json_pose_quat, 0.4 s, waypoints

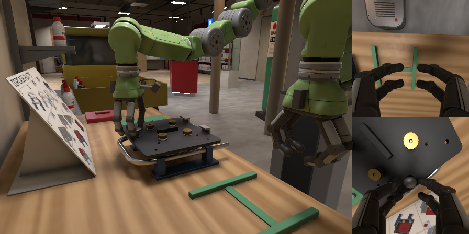R 656 -60 93, 0 0 -100, 61 79 0, 32, tips 19 -24 147, 18 24 147, -18 24 147, -18 -24 147. L 433 311 112, 0 0 -100, -1 100 0, 24, tips 18 20 131, 18 -20 131, -18 -20 131, -18 20 130. Base. Camera 818 536 302, -44 -85 -28, -89 46 0
{"right": {"position": [0.656, -0.060, 0.093], "rotation": [0.000, 0.324, 0.946, 0.001], "gripper": 0.032, "thumb": [0.019, -0.024, 0.147], "index": [0.018, 0.024, 0.147], "middle": [-0.018, 0.024, 0.147], "ring": [-0.018, -0.024, 0.147]}, "left": {"position": [0.433, 0.311, 0.112], "rotation": [0.000, -0.005, 1.000, 0.001], "gripper": 0.024, "thumb": [0.018, 0.020, 0.131], "index": [0.018, -0.020, 0.131], "middle": [-0.018, -0.020, 0.131], "ring": [-0.018, 0.020, 0.130]}, "base": [0.000, 0.000, 0.000]}

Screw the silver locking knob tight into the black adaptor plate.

{"right": {"rotation": [0.000, 0.331, 0.944, 0.000], "gripper": 0.020, "thumb": [0.019, -0.017, 0.147], "index": [0.018, 0.018, 0.147], "middle": [-0.018, 0.018, 0.147], "ring": [-0.018, -0.018, 0.147]}, "left": {"position": [0.433, 0.311, 0.113], "thumb": [0.018, 0.021, 0.130], "middle": [-0.018, -0.021, 0.130], "ring": [-0.018, 0.021, 0.130]}}
